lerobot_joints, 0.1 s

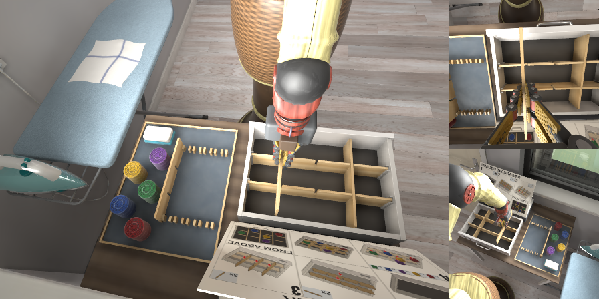R joints 21 23 41 90 -2 25 3, 522 -192 160, 0 -1 -100, 39 92 -1, 5. Torso joints 415. Camera 773 -332 728, -49 1 -87, 22 97 -11
{"j1.pos": 21.1, "j2.pos": 22.6, "j3.pos": 41.1, "j4.pos": 90.5, "j5.pos": -1.7, "j6.pos": 25.5, "j7.pos": 3.2, "grip.pos": 4, "t1.pos": 414.6}

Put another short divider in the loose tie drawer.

{"j1.pos": 15.3, "j2.pos": 22.7, "j3.pos": 41.0, "j4.pos": 90.4, "j5.pos": -0.4, "j6.pos": 25.7, "j7.pos": 7.9, "grip.pos": 0, "t1.pos": 414.6}
